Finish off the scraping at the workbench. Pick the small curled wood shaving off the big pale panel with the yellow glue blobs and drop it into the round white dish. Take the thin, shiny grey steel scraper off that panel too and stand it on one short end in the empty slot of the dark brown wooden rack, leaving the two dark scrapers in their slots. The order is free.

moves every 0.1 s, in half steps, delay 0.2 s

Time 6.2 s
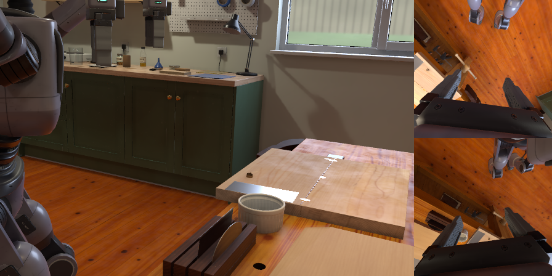C514 R449516464500600500467500594094e407475407 L466509554500600501467499595094e416468604

hold
R505510498504504498500
R512524493508510499500
R522542486514516498500
R531556480521524497500e503576462
R538566483525528498500e496574467
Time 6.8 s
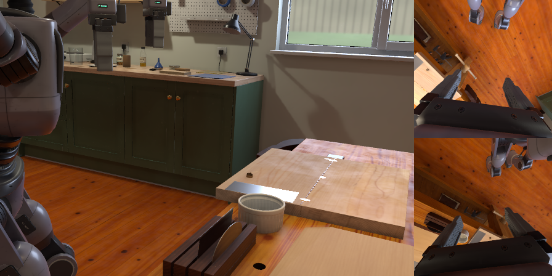C514 R451519463501600504472496596094e407477405 L466509554500600501467499595094e416468604

R544568490523530499500e489550479
R549566496520532500500
R555564500519532503500
R559560505518534505500
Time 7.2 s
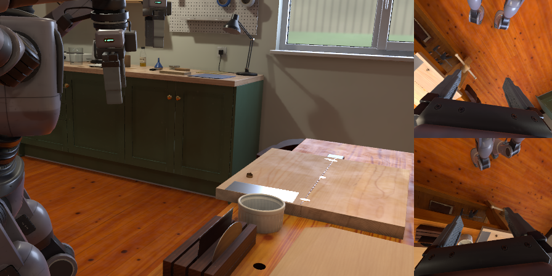C514 R459532460505598520491480598094e407491399 L466509554500600501467499595094e416468604

R564560511516534506500
R567556519514536507500
R570552524510536509500
R571548528508536509500
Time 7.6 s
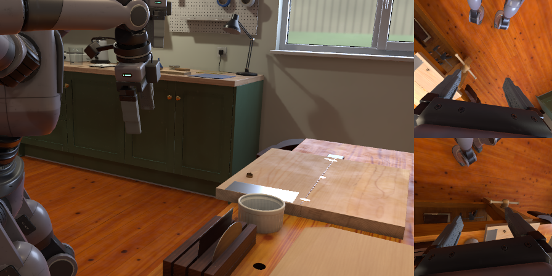C514 R472545462507595531516468594094e412495398 L466509554500600501467499595094e416468604

R573544532505536511500
R574542533503536512460e594650535
R577540536501536513460e593640558
R576534539497536512460e587598569
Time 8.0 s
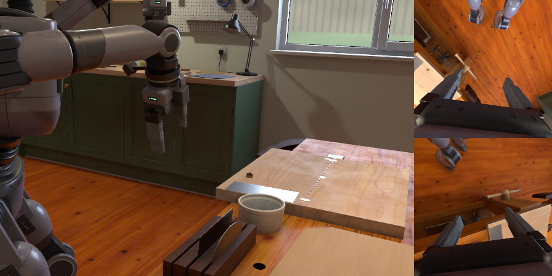C514 R487554467508594534541465584094e428512399 L466509554500600501467499595094e416468604

R573530538492536512500e578568573
R571528537490536511469
R570526535490536511500
R566524532488534512500
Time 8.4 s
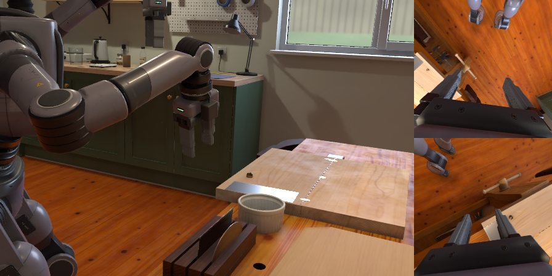C514 R502561475507595530565472571054e446535412 L466509554500600501467499595094e416468604

R564520531485534511500
R560518528484534509500
R559516525482532508500e545480563
R555516522481532506500e543474564
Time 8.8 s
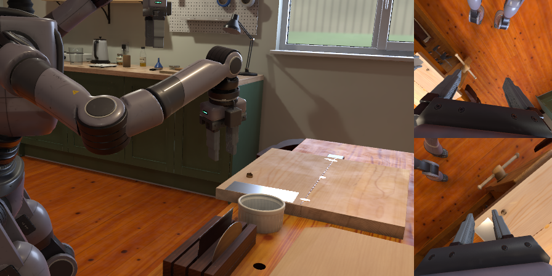C514 R516567482505598520583485554037e459540428 L466509554500600501467499595094e416468604

R555512520478532505500
R547512517481530506500
R535508511486522504500
R522504506492514501500
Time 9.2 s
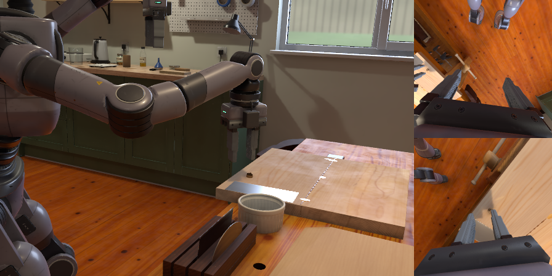C514 R527570487501600505594497535037e468535443 L466509554500600501467499595094e416468604

R510500502496506500500
hold
hold
R500518496500500500490
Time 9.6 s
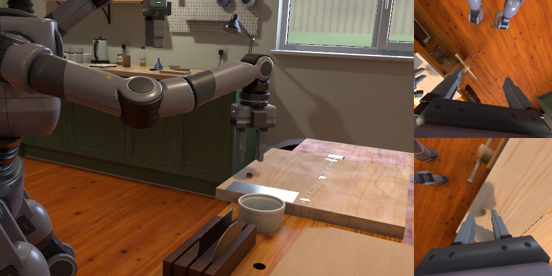C514 R531571488500600500596500526037e472533451 L466509554500600501467499595094e416468604

R499536492
R499542492
R500536496
R499526498
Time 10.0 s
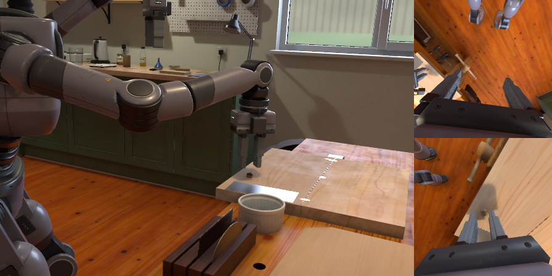C514 R531575487500600500596500526027e471534451 L466509554500600501467499595094e416468604

R500520500
R500510500
hold
hold
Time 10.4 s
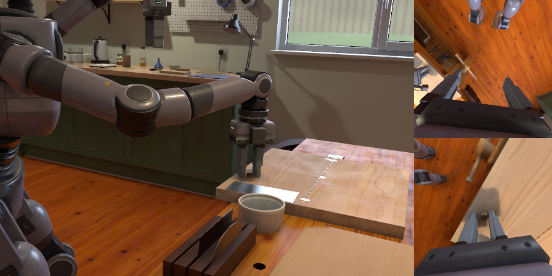C514 R531581486500600500596500526027e470537450 L466509554500600501467499595094e416468604

R500502500500500500497
hold
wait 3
R498502501500500500497
hold
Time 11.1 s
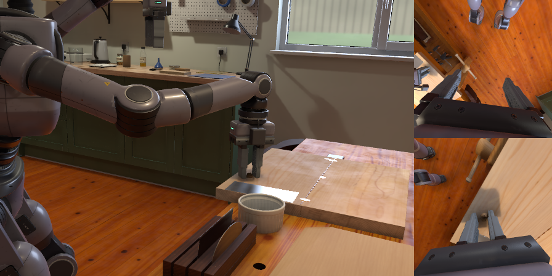C514 R531581487500600500597500526025e470537450 L466509554500600501467499595094e416468604

R498502501500500500497
hold
R500502500501498502497
hold
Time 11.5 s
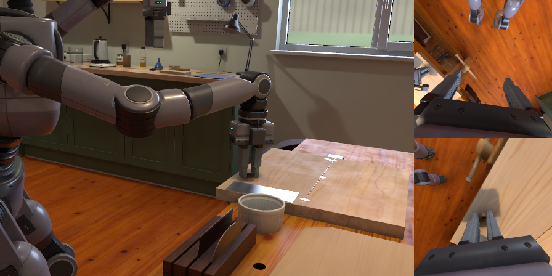C514 R531581487501600500597499526019e470537450 L466509554500600501467499595094e416468604

R500502500500500500497
hold
hold
hold
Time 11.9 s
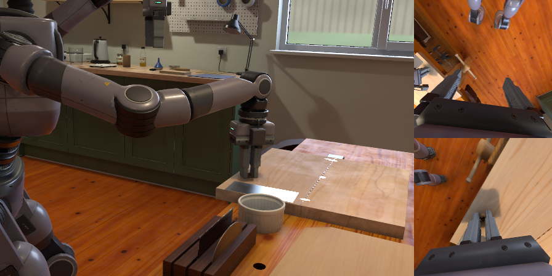C514 R531581487500600500596500527015e470537450 L466509554500600501467499595094e416468604

hold
R500496500 L500496500
R500484500e502484504 L500482500e500482500
R500464500e502466504 L500464500e500464500
R500452500500500500500e501452502 L500452500e500452500
R500452500e500452500 L500454500e500454500
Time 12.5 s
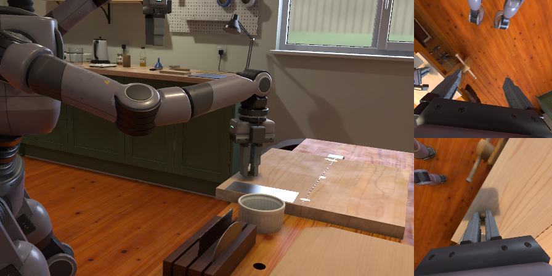C514 R531578487500600500596500526015e470536450 L466506554500600501467499595094e416467604

R502458499e500456500 L500458500e500456500
R500472500e500468500 L500474500e501468502
L500488500
hold
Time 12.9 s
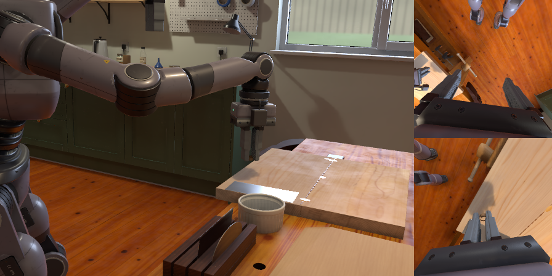C514 R531569487500600500596500526015e470526450 L466497554500600501467499595094e416457604

hold
hold
hold
R501500493500508500500
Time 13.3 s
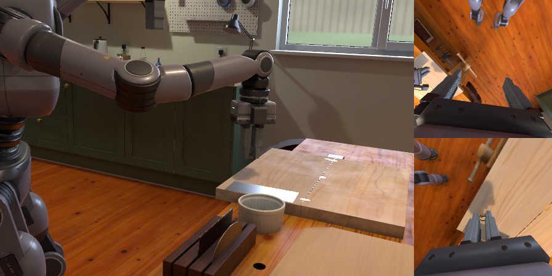C514 R531569487500600500596500526015e470525450 L466497554500600501467499595094e416455604

R500500485500516500500
R500502476500526500500
R501502471500534500500
R502502469500538500500
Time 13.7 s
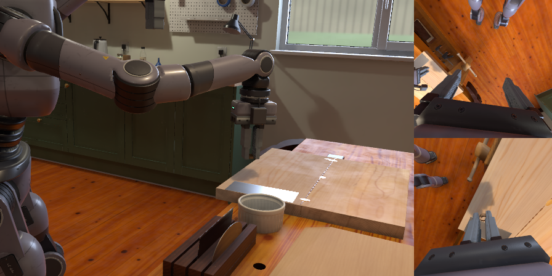C514 R531568485500600500598500519015e470525449 L466496554500600501467499595094e416455604

R501502467500540500500
R499502468500540500500
R501502467500538500500
R501502467500538500500
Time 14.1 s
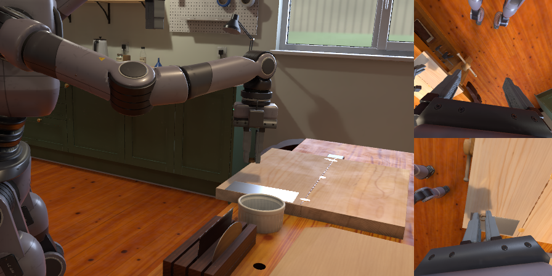C514 R531569478500600500600500491015e468525446 L466496554500600501467499595094e416455604

R501504467500538500500
R499502468499538498500
R500502470499538498500
R502502469500538500500
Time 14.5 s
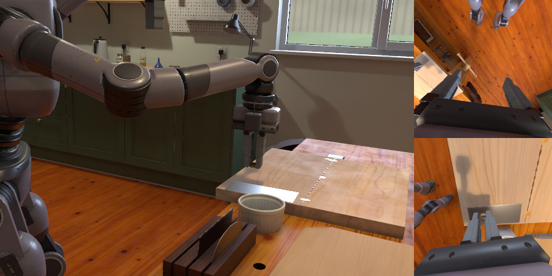C514 R531570471500600500594500465015e467526442 L466496554500600501467499595094e416455604

R501504467500538500500
R501502467500538500500
R501502467498538501500
R501502467498538501500
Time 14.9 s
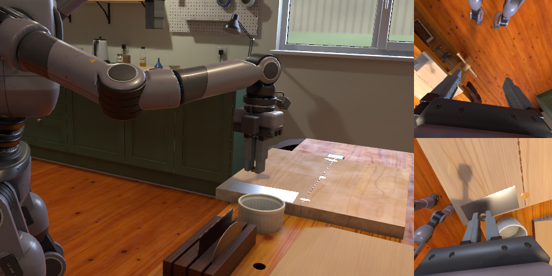C514 R531570465500600500580500440015e465526439 L466496554500600501467499595094e416455604

R499504468500538500500e492508491
R501502467499538498500
R502504469500538500500
R501502467500540500500
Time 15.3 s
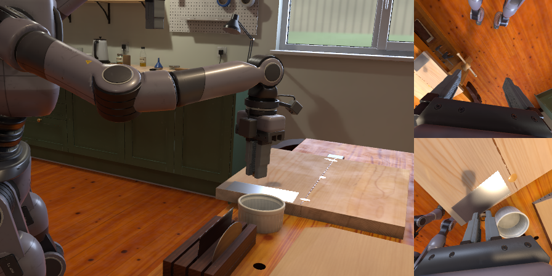C514 R532570458500600500561500421015e464526436 L466496554500600501467499595094e416455604

R499504468500540500500
R499504468499538498500
R502504469500538500500
R501502467500538500500
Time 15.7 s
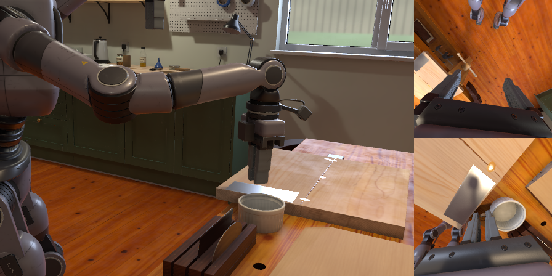C514 R532571451500600500536500407015e463527434 L466496554500600501467499595094e416455604

R502502469500538500500
R501504467498538501500
R501504467498538501500
R502502469499538498500
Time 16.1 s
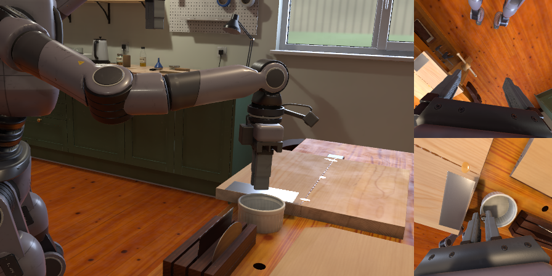C514 R532572444500600500509500400015e462527432 L466496554500600501467499595094e416455604

R500502470499538498500
R500504474500530500500
R500504480500522500500
R500502491500512500500
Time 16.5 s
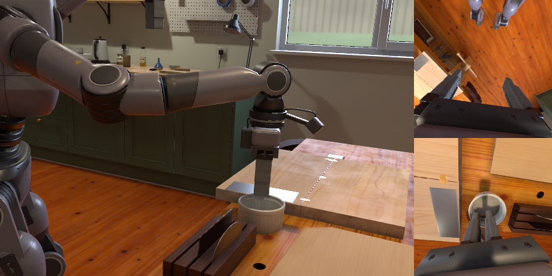C514 R532572438500600500482500402015e461526431 L466496554500600501467499595094e416455604

hold
R500500500
hold
R500502500
R501512502
R501524502
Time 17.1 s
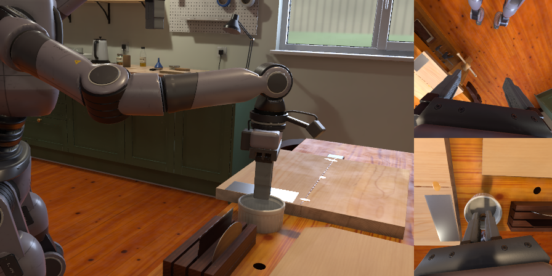C514 R532573436500600500475500403015e461526430 L466496554500600501467499595094e416455604

R503532501
R503530501500500500514
R502518499
hold
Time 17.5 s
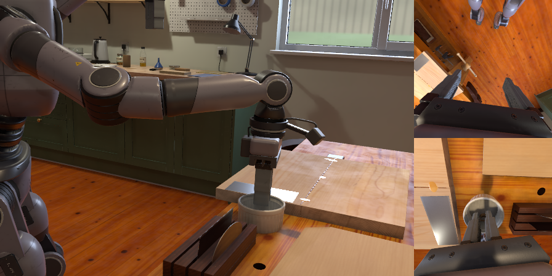C514 R532577436500600500475500403015e461527431 L466496554500600501467499595094e416455604

R500500500
hold
hold
hold
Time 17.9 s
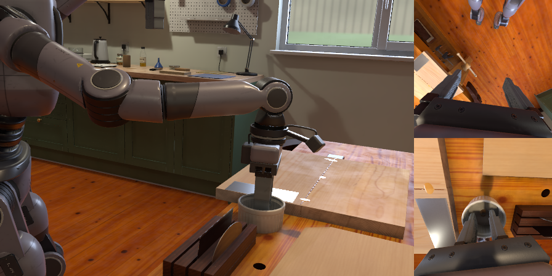C514 R533579436500600500475500403029e461528432 L466496554500600501467499595094e416455604

hold
R500478500500502500500
R503460507500506500500
R518464542499512498500
R534482579500516500500
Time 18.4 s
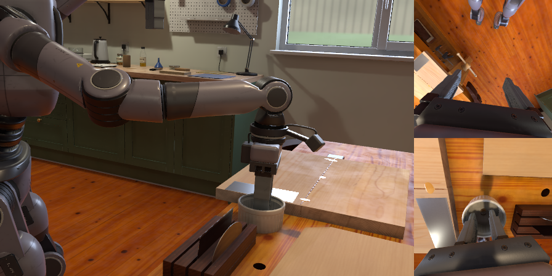C514 R532578436500600500474500403029e461527431 L466496554500600501467499595094e416455604

R545498603500518500500
R544508601500518500500
R531528571497512499500
R516544537497506499500
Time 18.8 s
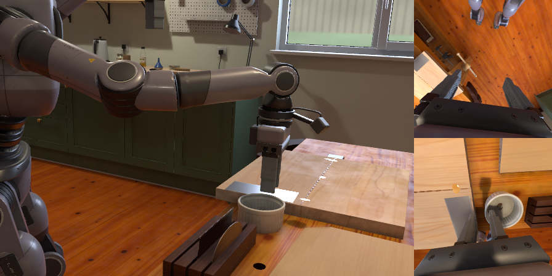C514 R539573449500600501464500407029e467524442 L466496554500600501467499595094e416455604

R506542513
R501526502
R500510500502500499500
hold
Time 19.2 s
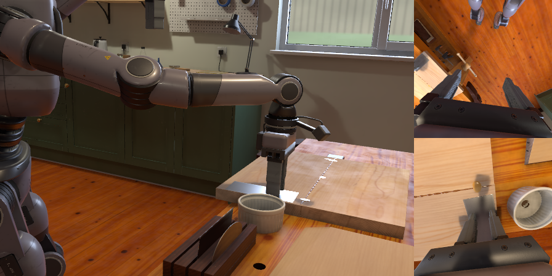C514 R543580460500600499459499409029e471523453 L466496554500600501467499595094e416455604

R500508500 L502502499
hold
hold
R492508508
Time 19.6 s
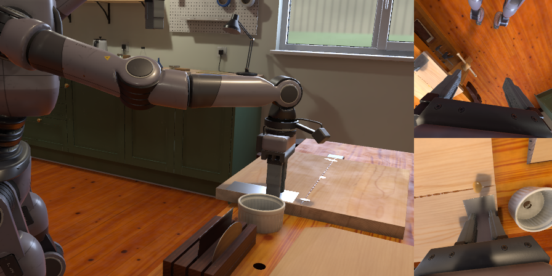C514 R543581460500600501459501409029e471524453 L465496554500600501467499595094e416455604

R483508521
R469508533e481542476
R460508544
R457508547
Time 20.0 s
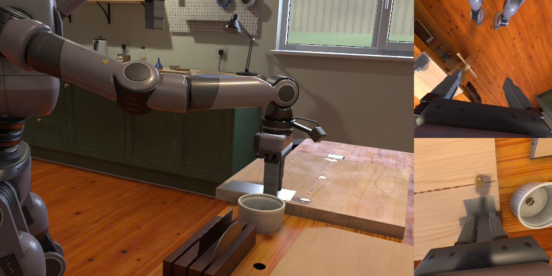C514 R541581462501600500459501409029e470526451 L466497554500600501467499595094e416455604

R457510547
R462510538
R471510528
R483510516
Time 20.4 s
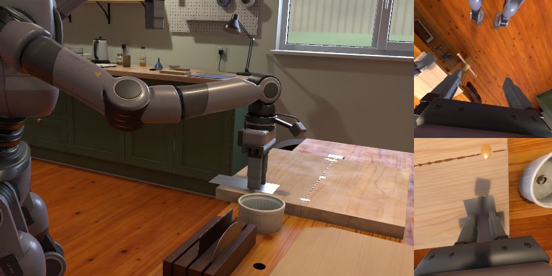C514 R533581472501600500458501409029e466533447 L466496554500600501467499595094e416455604

hold
hold
hold
R496494500
R496478500502500499500
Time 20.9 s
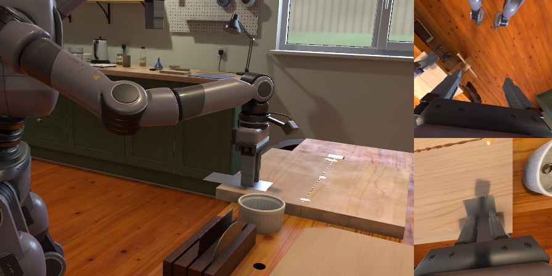C514 R531581474501600500458501409029e465535446 L465497554500600501467499595094e416455604

R482466499511504491500
R462466499521510482500
R451476497527512477500
R451482497526512475500
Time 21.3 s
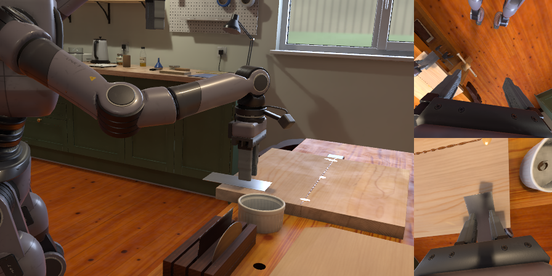C514 R528576475505600505457507410029e463535443 L466497554500600501467499595094e416456604

R452490499526514475500e424526426
R454494500526514475500e421522434
R456500500526514475500
R458504499526514475500
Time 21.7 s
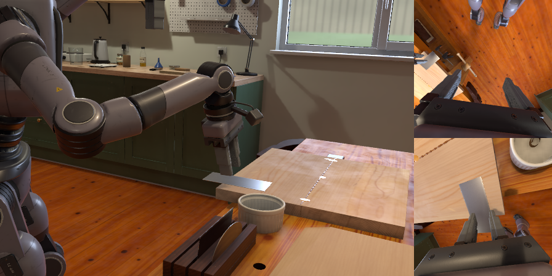C514 R518572474524595522452531418029e449541426 L466496554500600501467499595094e416455604

R461508500526514475500
R465510500525514476500
R469512503525516476500
R473512503525516476500
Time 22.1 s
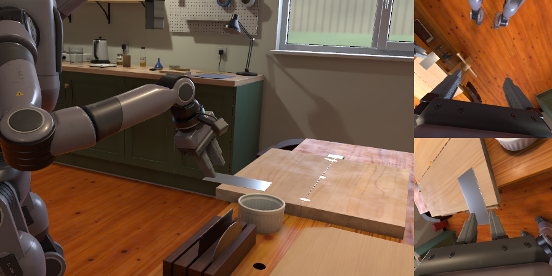C514 R510573474543583535452554431029e432543414 L466497554500600501467499595094e416455604

R476514504524516474500
R477514503524516474500
R481514506524516474500
R485512506524516474500
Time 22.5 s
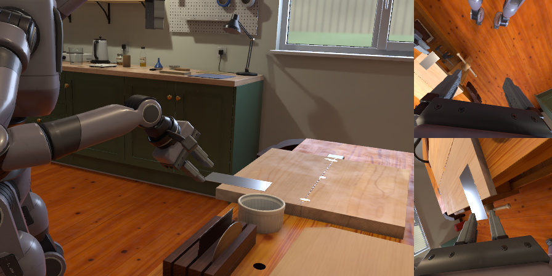C514 R504575475562566542457573447029e414549411 L466497554500600501467499595094e416455604

R491512508522516475500
R493512510522516475500
R497512512523516473500
R499510513523516473500
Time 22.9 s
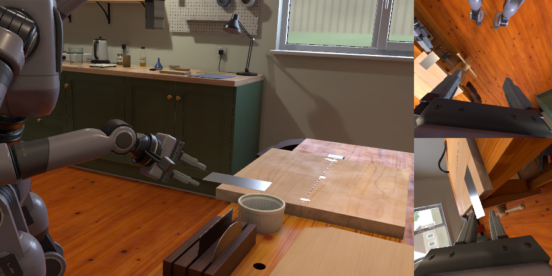C514 R501577476577546544467588465029e396558419 L466497554500600501467499595094e416455604

R505510515521516473500e455538572
R509508516521516473500e467534574
R512506519523516473500e482528563
R514504518521516473500
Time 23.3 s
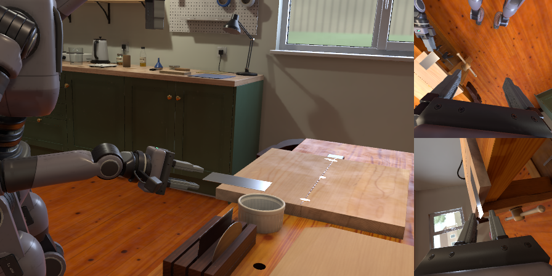C514 R502579478589524540482597483029e385566432 L466497554500600501467499595094e416455604

R513502514517514479500
R508500509512510484500
R504500505507506490500
R503502501503502497500
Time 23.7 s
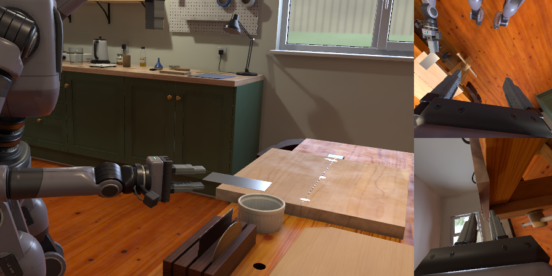C514 R504580481595503532497600498029e384571442 L466497554500600501467499595094e416455604

hold
hold
R510498502
R522498506
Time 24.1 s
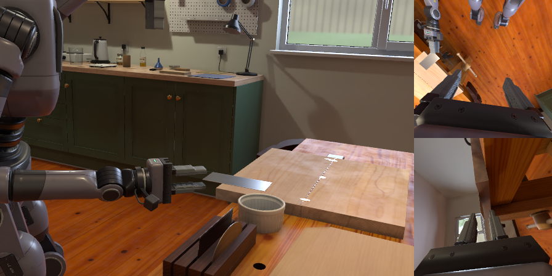C514 R505581482595500530500600500029e384571443 L466497554500600501467499595094e416455604

R537498510
R545498513
R542498510
R530498509
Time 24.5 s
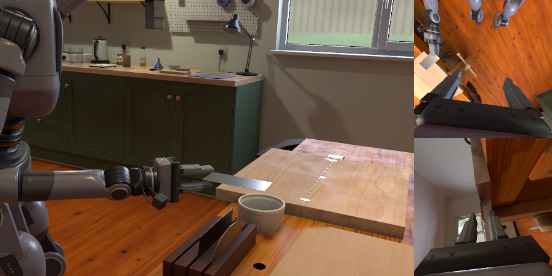C514 R510580483595500530500600500029e388572445 L466497554500600501467499595094e416455604

R515500504
hold
R500500500
R500498500500500500471
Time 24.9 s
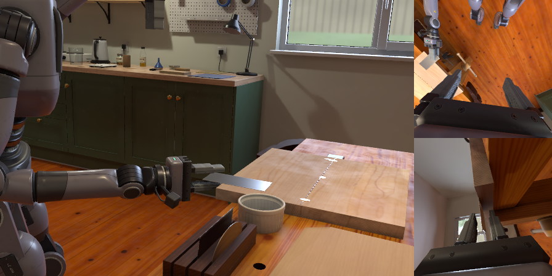C514 R516580484595500530500600500029e394574447 L466497554500600501467499595094e416455604

hold
hold
hold
hold
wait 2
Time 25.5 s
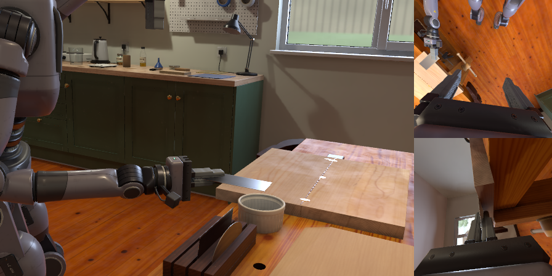C514 R516580484595500530500600500005e394574447 L466497554500600501467499595094e416455604

R500494500
R500488500
R500486500
R500486500
hold
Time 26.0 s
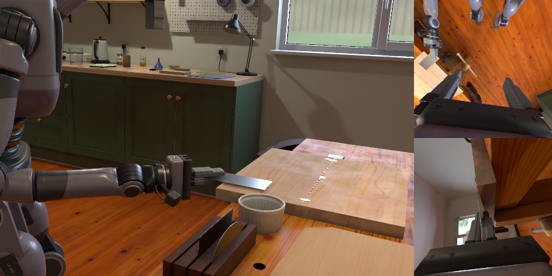C514 R516579485595500530500600500005e394574448 L466497554500600501467499595094e416455604

R500496500
hold
hold
R498482495504496505500
R494462487507494512500
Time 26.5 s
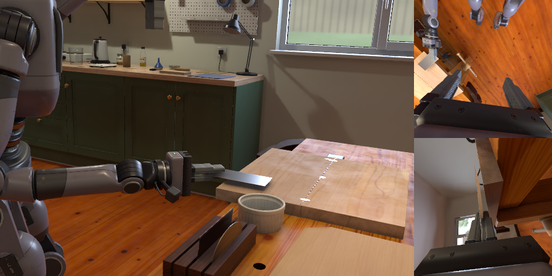C514 R516577484595500530500600500005e394575449 L466497554500600501467499595094e416455604

R489440479511490521500
R484428472516488528500e500500500
R481420467517488530500e515496478
R479422461518488531500
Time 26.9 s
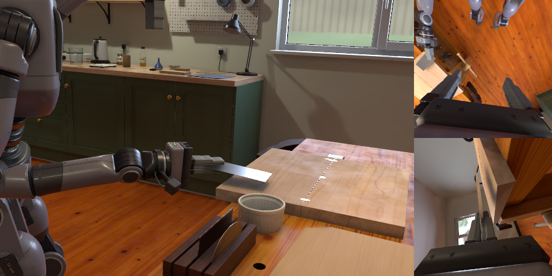C514 R514570482594506534491600505005e392575450 L466497554500600501467499595094e416455604

R475428458516488532500
R473434453514488533500
R473438448514488533500
R471442445513490534500
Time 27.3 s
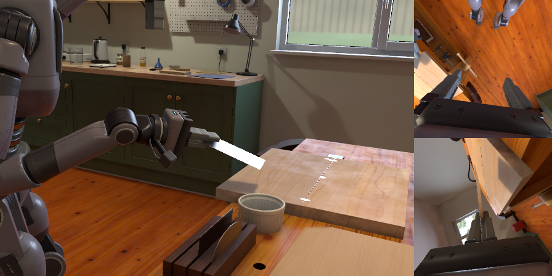C514 R510554475587522544469594516005e397573443 L466497554500600501467499595094e416455604

R470448441511492535500
R470454437511492535500
R472462431512494536500
R472466427512496536500
